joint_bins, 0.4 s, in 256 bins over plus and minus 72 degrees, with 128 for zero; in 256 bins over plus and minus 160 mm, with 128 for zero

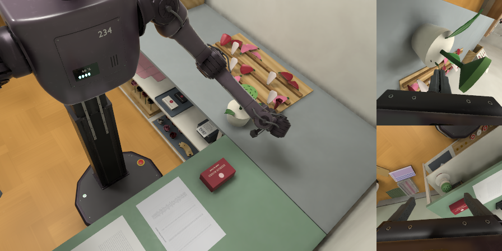R joints -42 102 -82 118 60 -10 105, 69 -450 930, 42 0 -91, 42 89 19, 110. L joints 17 36 -14 44 21 -109 55, 292 598 880, -77 35 -54, -62 -20 76, 1. Torso joints 885. Base. Camera 689 -178 1822, -43 41 -81, 61 79 8

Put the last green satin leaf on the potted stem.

128 128 128 128 128 128 128 255 128 127 131 126 128 132 127 0 128 128 128 128
